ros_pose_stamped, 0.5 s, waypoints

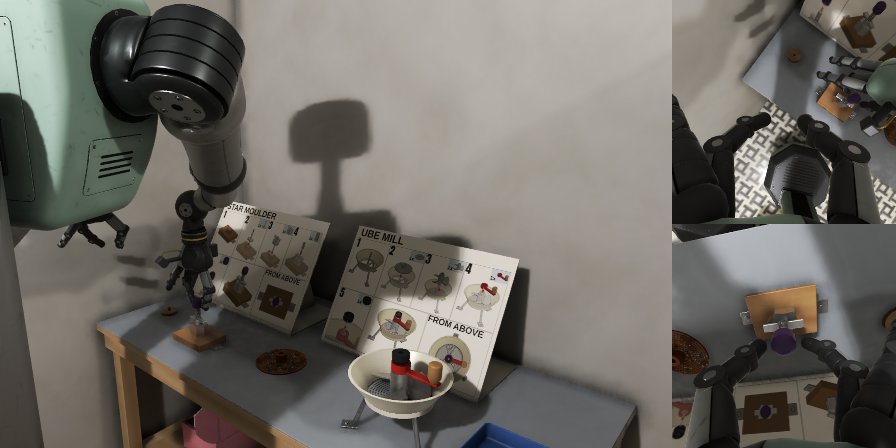R 568 107 105, 0 0 -100, 45 89 0, 37, tips 0 -28 145, 23 103 129, 0 27 147, -23 103 129. L 473 272 263, 50 9 -86, 17 -98 0, 28, tips 0 24 145, 23 -103 129, 0 -22 147, -23 -102 129. Base. Camera -503 -610 621, 92 31 -25, 32 -95 0
right_pose: {position: {x: 0.5683, y: 0.1073, z: 0.1051}, orientation: {x: 0.230, y: 0.973, z: 0.001, w: 0.002}}
right_gripper: {position: 0.0370}
right_thumb: {thumb_x: 0.0000, thumb_y: -0.0282, thumb_z: 0.1454}
right_index: {index_x: 0.0230, index_y: 0.1027, index_z: 0.1289}
right_middle: {middle_x: 0.0000, middle_y: 0.0266, middle_z: 0.1468}
right_ring: {ring_x: -0.0230, ring_y: 0.1025, ring_z: 0.1292}
left_pose: {position: {x: 0.4728, y: 0.2721, z: 0.2635}, orientation: {x: -0.961, y: -0.084, z: -0.261, w: 0.024}}
left_gripper: {position: 0.0276}
left_thumb: {thumb_x: 0.0000, thumb_y: 0.0235, thumb_z: 0.1452}
left_index: {index_x: 0.0230, index_y: -0.1027, index_z: 0.1291}
left_middle: {middle_x: 0.0000, middle_y: -0.0217, middle_z: 0.1465}
left_ring: {ring_x: -0.0230, ring_y: -0.1024, ring_z: 0.1295}
base: {forward: 0.0000, left: 0.0000, turn_left: 0.000}

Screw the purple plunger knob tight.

right_pose: {position: {x: 0.5682, y: 0.1079, z: 0.1045}, orientation: {x: -0.152, y: 0.988, z: 0.000, w: 0.005}}
right_gripper: {position: 0.0372}
right_thumb: {thumb_x: 0.0000, thumb_y: -0.0283, thumb_z: 0.1454}
right_index: {index_x: 0.0230, index_y: 0.1019, index_z: 0.1293}
right_middle: {middle_x: 0.0000, middle_y: 0.0266, middle_z: 0.1467}
right_ring: {ring_x: -0.0230, ring_y: 0.1022, ring_z: 0.1291}
left_pose: {position: {x: 0.4733, y: 0.2718, z: 0.2635}, orientation: {x: -0.961, y: -0.084, z: -0.261, w: 0.024}}
left_thumb: {thumb_x: 0.0000, thumb_y: 0.0232, thumb_z: 0.1451}
left_index: {index_x: 0.0230, index_y: -0.1028, index_z: 0.1294}
left_middle: {middle_x: 0.0000, middle_y: -0.0218, middle_z: 0.1465}
left_ring: {ring_x: -0.0230, ring_y: -0.1017, ring_z: 0.1296}
base: {forward: 0.0001, left: 0.0001, turn_left: 0.000}
